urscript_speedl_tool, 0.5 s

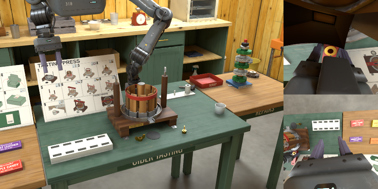R -350 392 1074, 18 94 -30, -85 -1 -53, 47. L -36 719 1404, 0 100 -1, -99 0 -10, 58. Base. Camera 1518, 0 42 91, 100 -1 0

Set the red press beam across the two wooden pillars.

speedl(in_tool([0.000, 0.000, 0.000, 0.00, 0.00, 0.00]), a=5) # right
rq_move(127) # right
speedl(in_tool([-0.002, 0.002, 0.001, 0.01, -0.02, 0.00]), a=5) # left
rq_move(206) # left
set_base([0.000, 0.000, 0.000])
